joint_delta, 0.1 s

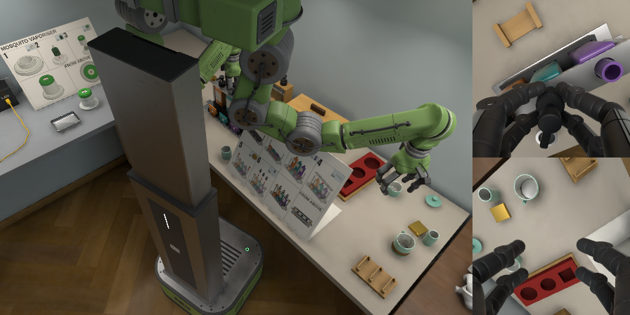R joints 69 -13 66 64 111 159 -89, 228 -579 236, 0 0 -100, -65 76 0, 56, tips 18 -36 146, 18 36 147, -18 36 147, -18 -36 146. L joints -10 -6 18 106 105 164 160, 417 138 159, 0 0 -100, -71 -71 0, 10, tips 18 12 147, 18 -14 147, -18 -14 147, -18 11 148. Torso joints 834. Base. Camera -528 -538 1039, 54 38 -75, 57 -82 -1

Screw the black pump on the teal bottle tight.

R500500500500500500500501t500500500i500500500m500500500r500499500 L500501499500501499501490t500489494i500517492m500517491r500482490 B500500500
